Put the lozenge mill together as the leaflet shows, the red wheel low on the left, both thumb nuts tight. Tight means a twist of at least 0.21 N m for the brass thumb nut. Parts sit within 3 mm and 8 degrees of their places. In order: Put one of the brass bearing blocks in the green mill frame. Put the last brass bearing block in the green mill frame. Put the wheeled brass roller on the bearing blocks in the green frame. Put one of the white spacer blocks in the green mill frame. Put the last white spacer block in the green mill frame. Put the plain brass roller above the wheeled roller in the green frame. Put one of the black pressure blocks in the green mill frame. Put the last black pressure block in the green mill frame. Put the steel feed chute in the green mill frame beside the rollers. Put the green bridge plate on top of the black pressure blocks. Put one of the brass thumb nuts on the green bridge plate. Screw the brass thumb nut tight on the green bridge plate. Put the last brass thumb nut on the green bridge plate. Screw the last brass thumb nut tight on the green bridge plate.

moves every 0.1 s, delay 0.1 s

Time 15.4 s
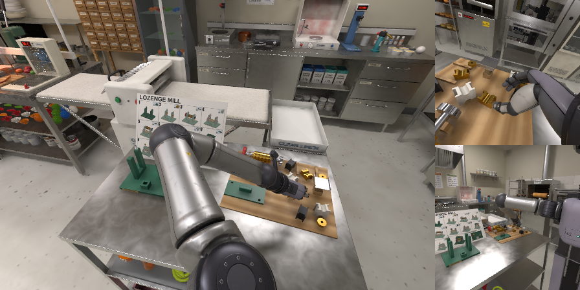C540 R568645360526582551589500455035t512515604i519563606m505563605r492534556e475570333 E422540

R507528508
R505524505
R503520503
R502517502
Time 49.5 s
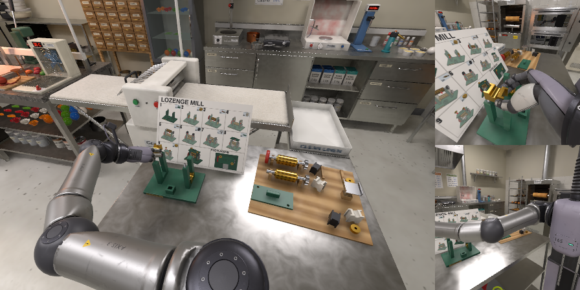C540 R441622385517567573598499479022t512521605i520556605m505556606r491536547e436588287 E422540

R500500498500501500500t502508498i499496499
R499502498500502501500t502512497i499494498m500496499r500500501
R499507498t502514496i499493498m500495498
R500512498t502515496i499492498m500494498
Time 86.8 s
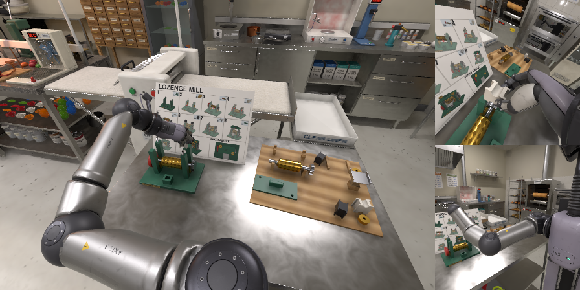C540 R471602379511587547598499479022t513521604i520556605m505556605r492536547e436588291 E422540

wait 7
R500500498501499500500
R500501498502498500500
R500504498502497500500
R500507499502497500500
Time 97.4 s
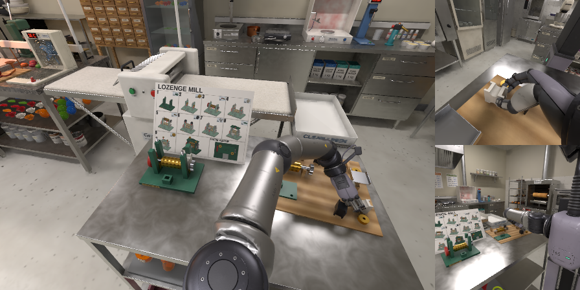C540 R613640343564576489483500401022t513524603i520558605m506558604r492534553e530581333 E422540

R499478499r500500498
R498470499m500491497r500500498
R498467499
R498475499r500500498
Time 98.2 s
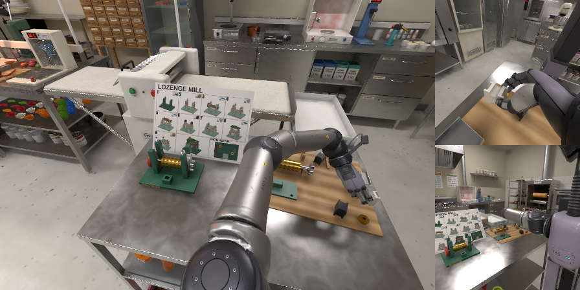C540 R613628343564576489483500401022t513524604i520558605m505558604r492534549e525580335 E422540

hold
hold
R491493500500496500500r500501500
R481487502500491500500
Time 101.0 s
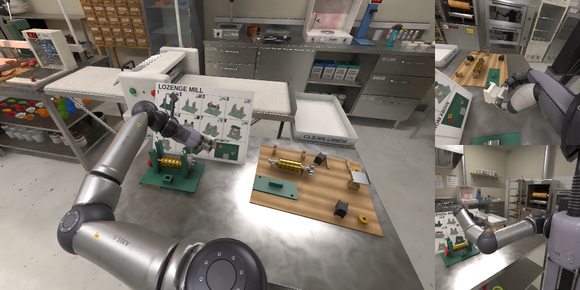C540 R486601374542576550576500435022t512523604i520557605m505557605r492536546e439589296 E422540

R432492515500484500500t503524491i499488497m500488496
R432494515500482500500t503526490i498486496m500487495
R432495514501480500500t503528489i498485495m499486494
R434497514501478501500t503526490i498486496m499487495
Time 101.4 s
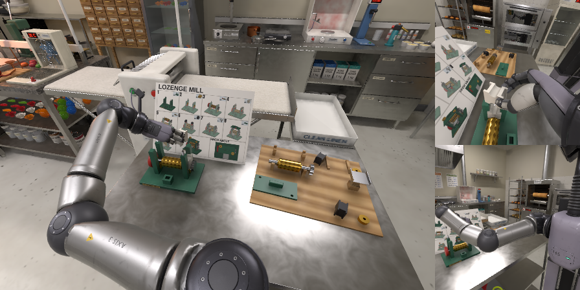C540 R463599380532576556587500451021t512523604i520557605m506557605r492536546e437586294 E422540

R441502512500479501500t503524491i499488496m499488495e500496500
R451508511500481501500t502522492i499489497m500489496
R468516507500487500500t502520493i499490497m500490496
R483520503t502519494m500491497
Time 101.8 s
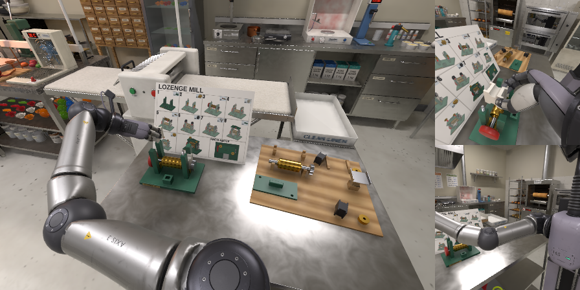C540 R443600384518576562596500472021t512523604i520557605m505557605r492536546e437584294 E422540

R494516500t502516495i499492498m500492497
Rt501513496i499494498m500494498
R500502499500499501500
R501500499
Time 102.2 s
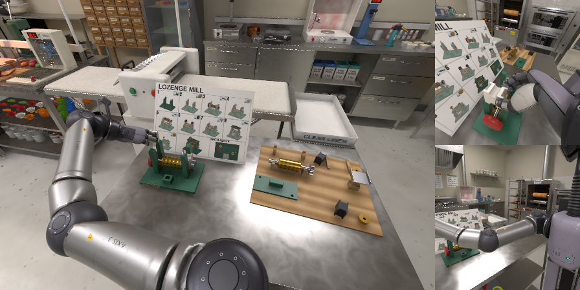C540 R440605385516576563597500476022t513523604i520557605m505557605r492536546e437586294 E422540

Rt501516495i499492498m500492497
Rt502520494i499490498m500490497
Rt502521493i499489497
Rm499490496
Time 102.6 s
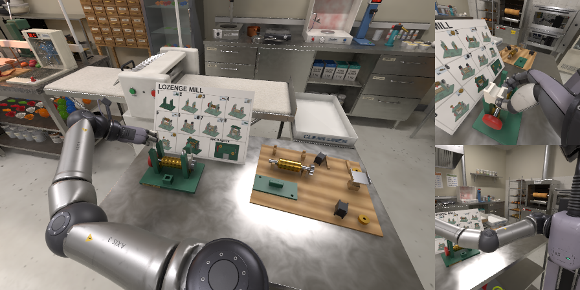C540 R440605385515576563597500476022t513523604i520557605m505557605r492536546e437586293 E422540

Rt502520494i499490497m499490496
Rt502519494
hold
R501500498501500499500t501518495i499492498m500492497
R502502497502500499500t501517495
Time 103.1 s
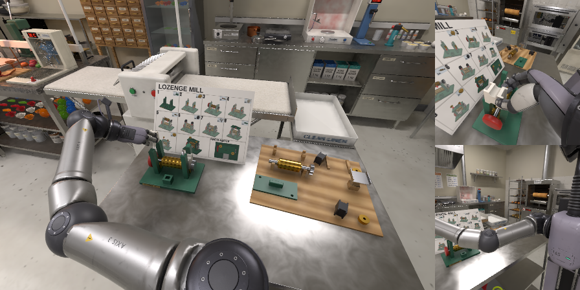C540 R440605385515576563597500476022t513523604i520557605m505557605r492536546e437586293 E422540

R502506496502499498500
R502509497
R501513498t502516495
R500517499
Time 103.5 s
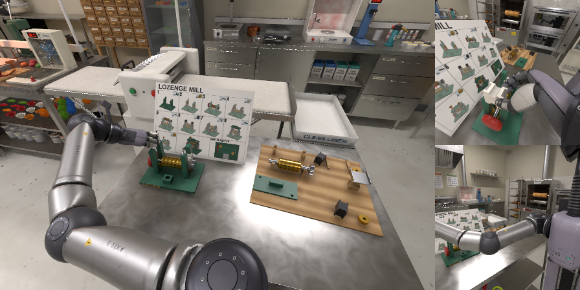C540 R441607385516575565597499477022t512523604i520557605m505557605r492536546e437588292 E422540

R500523499500500501500
R501531499501500502500
R501535498e503518498
R501533498t501518495e504519500
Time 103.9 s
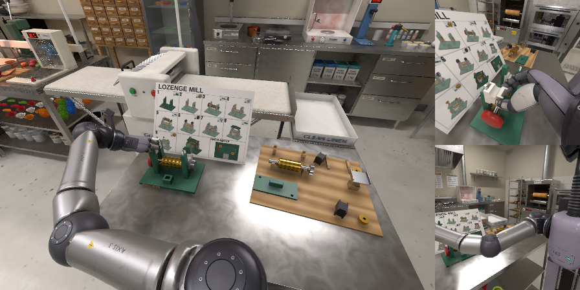C540 R440615385515575565597500477022t513523604i520557605m505557605r492536546e437591291 E422540

R500527499
R501520499
R501513499t501510498i500495499m500495499
Rt500501500i500499500m500499500
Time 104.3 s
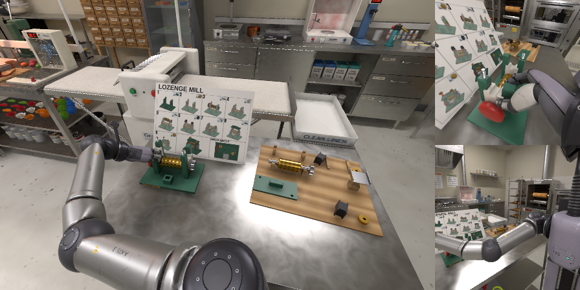C540 R440625385515574565597501477022t512523604i520557605m505557605r492536546e439597291 E422540

R500502499t500499500i500501500m500501500
Rt500498500i500503500m500502500
Rt500496500i500504500m500504500
Rt500493500i500505500m500506500r500499502
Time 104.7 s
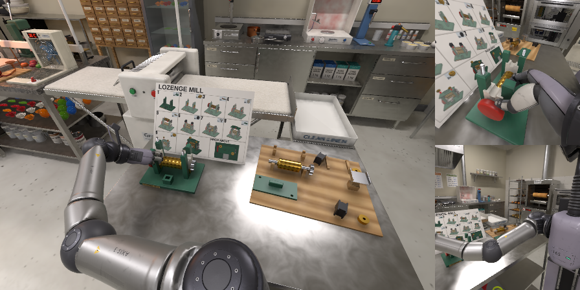C540 R440627385515574565597501477025t513521605i520559605m505559605r492536546e439597291 E422540

Rt499492500r500498505
Rt499492500m500502500r500498506
Rt499493500r500498505
Rr500499504
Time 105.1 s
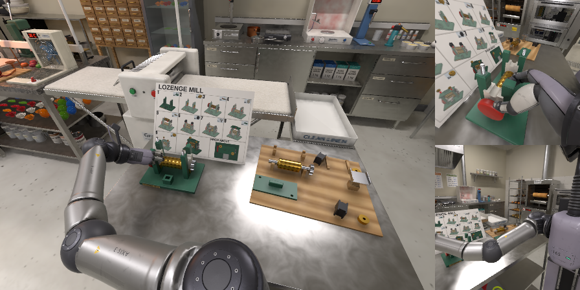C540 R440627385514574565597501477036t513516604i520564605m505565605r492534551e439597291 E422540

R501499499t499500500
Rt500503500
Rr500500501
hold
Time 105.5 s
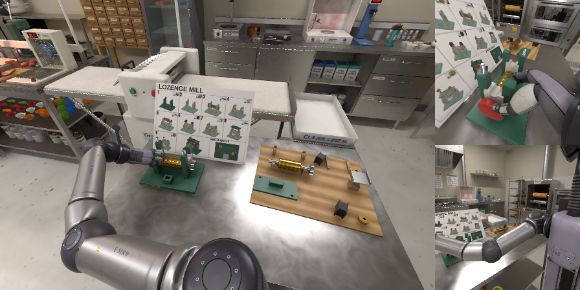C540 R440627385515574565597501477039t512512604i520564605m505564605r492533555e439597291 E422540

hold
hold
hold
R502499499
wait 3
R500491491
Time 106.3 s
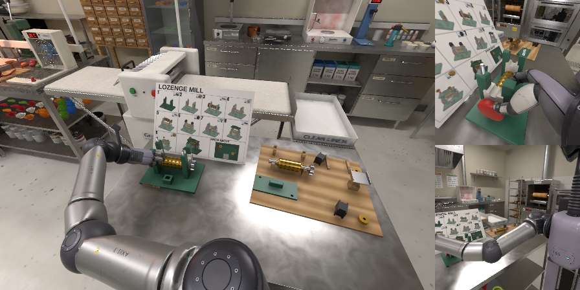C540 R441627385514574565597501477038t512513605i520564605m505564605r492533555e439597291 E422540

R498482483t500497500i500505500m500504500
R496472475t500488500i500513500m500513500
R497466471499499500500t500488500
R506462475496493500500t500491500e491489469
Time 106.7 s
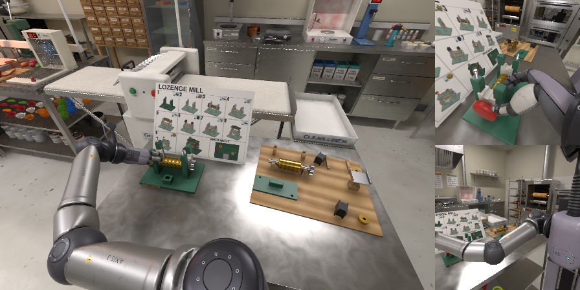C540 R440621379514574565597501478053t512507605i520573606m505572605r492533555e437596286 E422540

R518461482493487499500
R532465490491482499500
R543471494489480498500
R554478498489479497500
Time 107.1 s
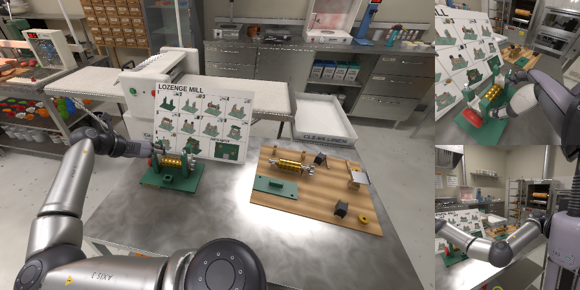C540 R446609374505580560600499492064t512501605i520577605m505577605r492533555e434591277 E422540

R562483500490479496500e497480493
R567487501490479495500e498479501
R570490502491480495500e499473510
R571493503492481495500e501469519
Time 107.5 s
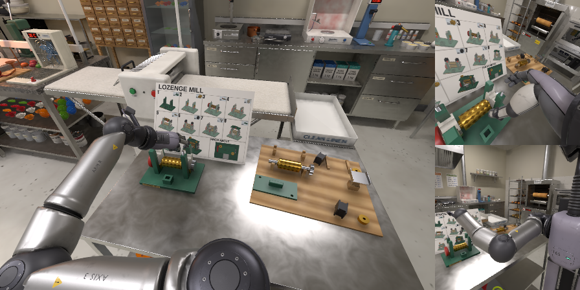C540 R465604374495587550598496517064t512501605i520577605m505577605r492533555e433584274 E422540

R572496504492482495500e504465528
R571498505493483494500
R571501505493483494500
R571502505494483493500e520459547
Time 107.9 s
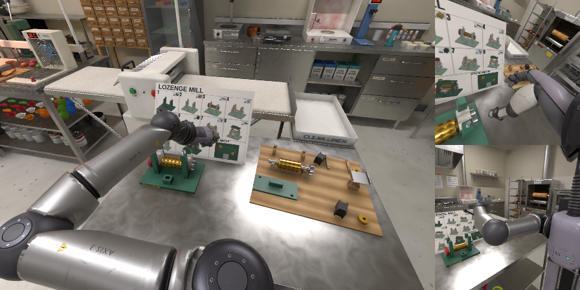C540 R489603376490591540592494538064t512501605i520577605m505577605r492533555e434573282 E422540

R571504505494483493500e526465552
R571505506494484493500e532473556
R570506506494484493500e537482558
R570508506495483492500e541491558
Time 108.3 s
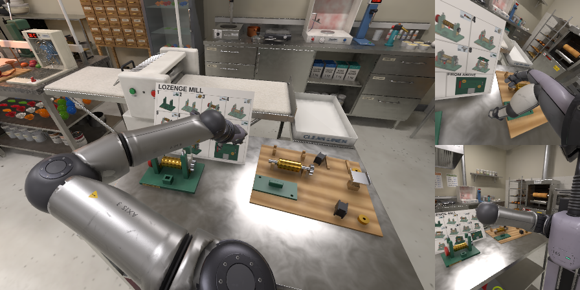C540 R513605377490594531583491555064t512501605i520577605m505577605r492533555e441560298 E422540

R570509506496482492500e547499558
R569511507496482491500e551505555
R569512507496481491500e556510552
R567515507496480490500e559515547
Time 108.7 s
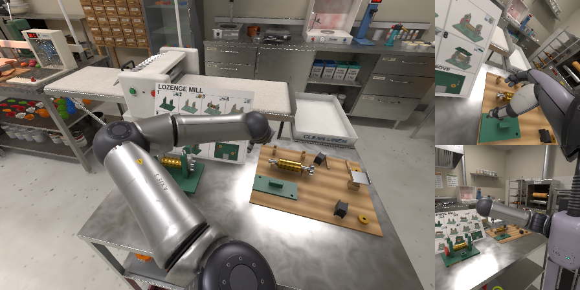C540 R536609380492597524569488571064t512501605i520577605m505577605r492533555e456558318 E422540

R566517506497480490500
R560519506497479489500
R554521505498479489500
R545526504498480489500
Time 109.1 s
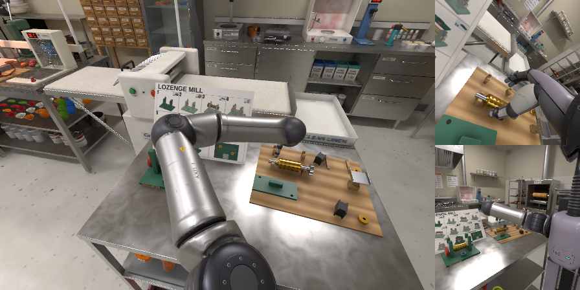C540 R557615382499598518549485586064t512501605i520577605m505577605r492533555e476563332 E422540

R536530503499483491500
R523531501500488494500
R512529500
R504519499500498498500
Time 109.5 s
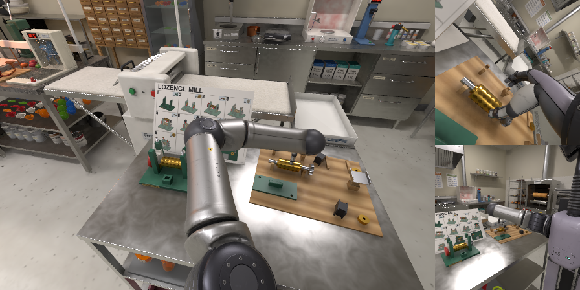C540 R569625383505599517531483594064t512501605i520577605m505577605r492533555e491569337 E422540

R500510499
hold
hold
hold
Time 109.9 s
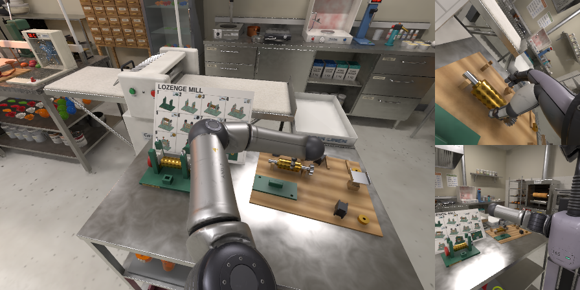C540 R570629383506598516530483594064t512501605i520577605m505577605r492533555e494570338 E422540

hold
hold
hold
R499499500
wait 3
Ri500501500
Rt500497500i499504500m500502500r500499504
R499499499t500493500i499508500m499506501r499502522
Rt500491499i498508499m498510500r498524543
Rt500492499i498507499m498510500r498548541
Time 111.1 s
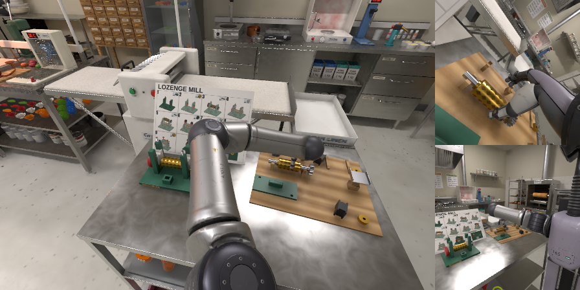C540 R570629383506598516530483594071t512497605i519582606m505580606r491532563e493570338 E422540

Rr499549523
Rr500530505
Rr500515498
Rr500509498
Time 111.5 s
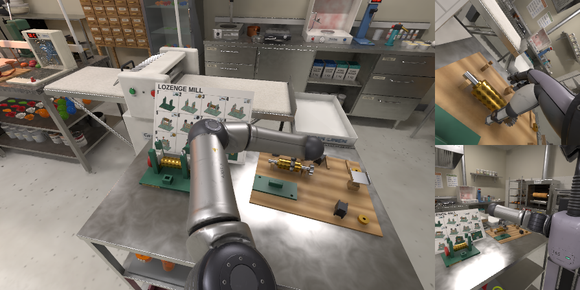C540 R570629383506598516530483594081t512490603i517589604m503589606r490582604e493570338 E422540

Rr500506499
hold
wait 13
R500508502t500505501i500496501m500498500r500497500
R500518505t500510502i500487501m500489500r500489500
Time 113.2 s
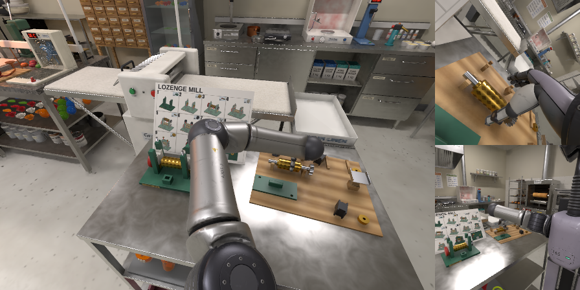C540 R570629383506598516530483594081t512490603i517589604m503589606r490590602e493570338 E422540

R501525506501500501500i500486501m500489500r500489500
R500526505t500507501i500495500m500489500r500489500
R500523503t500504500i500497500m500496500r500496500
R500520501m500496500r500496500
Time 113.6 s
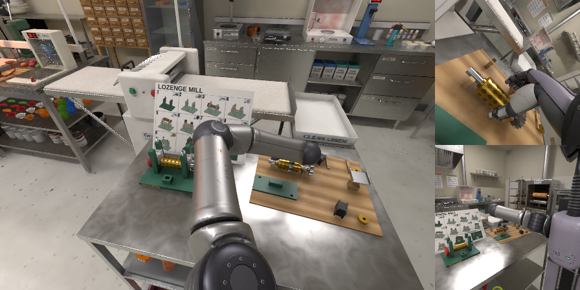C540 R570636385505598517530482594065t512499605i517576606m503578606r490578602e496571338 E422540

R499518500t500503500
R499516500t501500500i500501500m500500499
R499511500t501510500i500495500m500497499
Rt500502500i501500500m500499500
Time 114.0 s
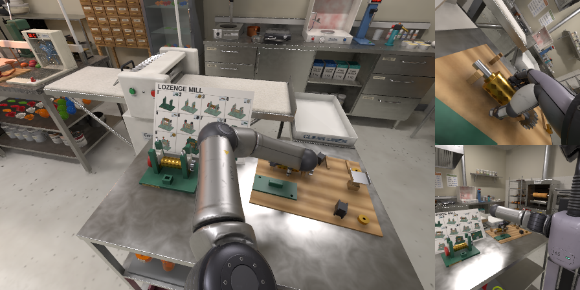C540 R570643386505598517530482594060t513502605i517574606m503575605r490575602e499572338 E422540

Rt500508500i500496500m500497500
Rt501518498i500489499m500492500r500492500
Rt500505499i500494499m500493500r500493500
Rt499508500i500490500m500488501r500488500
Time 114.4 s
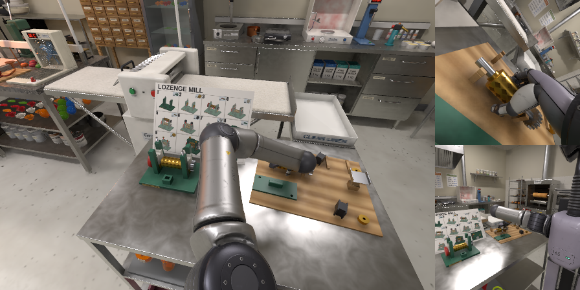C540 R570644386505598517530482594045t513513605i517569606m503571605r490573602e499573338 E422540

Rt499508500i500489500m500488500r500488500
Ri500489500m500488500r500487500
Rt500504500i500494500m500494500
R499497499t500501500i500498500m500499500r500498499
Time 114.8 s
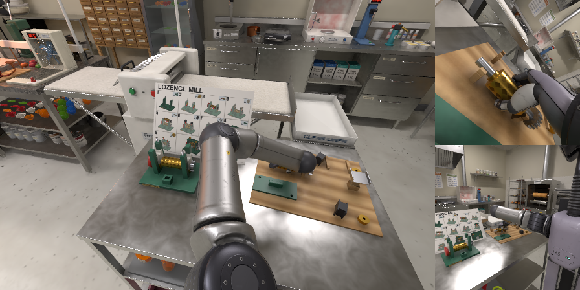C540 R570644386505598517530482594024t513521605i518558606m503557605r490558603e499573338 E422540

R499489498t502517495i500490497m500497498r500496499
R499478498t504532486i499481493m500492496r500494498
R499467499t505540480i499476490m501488495r500493498
R499461498r501492497
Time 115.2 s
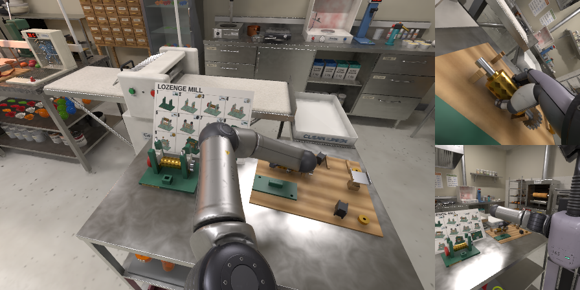C540 R570643385504599517530483594021t513522604i518556605m503555605r489557603e498572337 E422540

R499466497500500499500t504536482
R499478498
hold
hold
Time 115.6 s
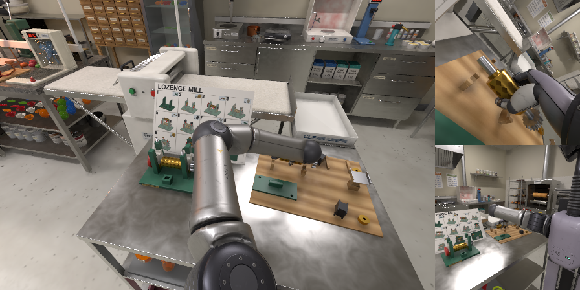C540 R570633385505598517530482594018t514524604i517555605m504553605r490556602e495571338 E422540

hold
R491486498500499500500
R480478498
R464471498500498500500
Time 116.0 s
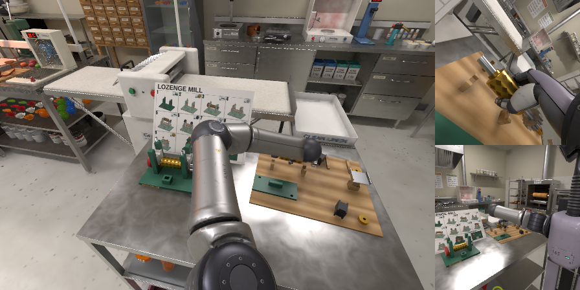C540 R569632385505598517530483594018t514524604i517555605m504553605r490556602e494571337 E422540

R450469498500498499500t502535482
R440469498500497499500
R435471498
R433473497500498500500
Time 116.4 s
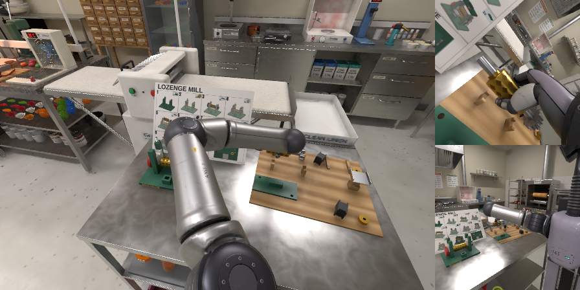C540 R553623385505598517527482595018t514524603i517555605m504553605r490556602e481566334 E422540

R433475498500498500500
R432477497
R432478498500498500500
R432479497
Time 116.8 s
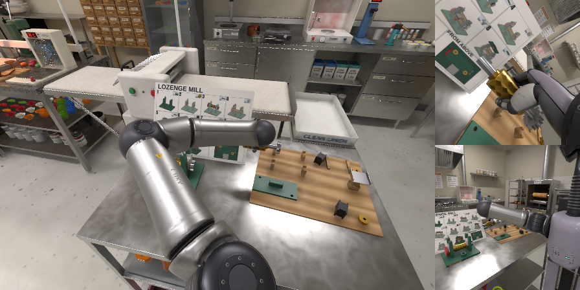C540 R531617385505598517526482595018t513524603i517555605m504553605r490556602e463562324 E422540

R432480497500498500500
R432480497499498500500
R431481497
R431481498500498500500
